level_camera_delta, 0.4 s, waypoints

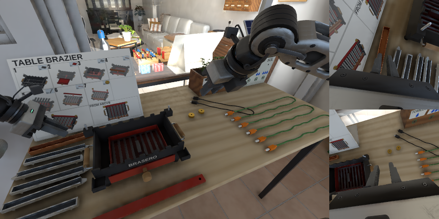R 134 211 373, -21 82 53, 93 0 36, 28. L -352 354 344, 51 82 25, 44 0 -90, 15. Base. Head -22 37. Camera 420, 0 61 80, 100 0 0

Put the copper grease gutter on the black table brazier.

R500500500 L500546496500501500500 B500500500
